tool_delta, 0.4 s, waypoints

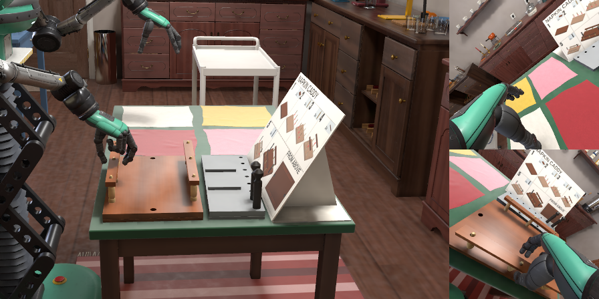R -262 558 1435, 0 100 2, 100 -1 8, 38, tips 15 20 125, 24 74 126, 6 73 125, -10 41 63, -22 40 58. L -200 374 1934, 1 100 0, -99 1 -12, 96, tips 15 12 123, 21 -106 124, 4 -106 125, -13 -107 122, -28 -104 102. Base. Camera 1406, 1 34 94, 100 -3 0

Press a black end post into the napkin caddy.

R486533458501499498499t500500500i500500500r500500502l500500501 L500500500500500500500 B500500500
